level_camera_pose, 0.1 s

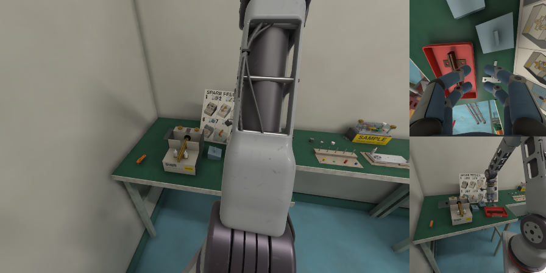R 192 495 577, 13 99 -8, 42 2 91, 23, tips 18 -19 147, 18 19 147, -18 19 147, -18 -19 147. Base. Head -50 37. Camera 1388, 0 60 80, 100 0 0
R548624394513599492542502591023t500500500i500500500m500500500r500500500 B500500500 E500500

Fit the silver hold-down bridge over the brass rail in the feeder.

R562631396516598490546501589023m500499500
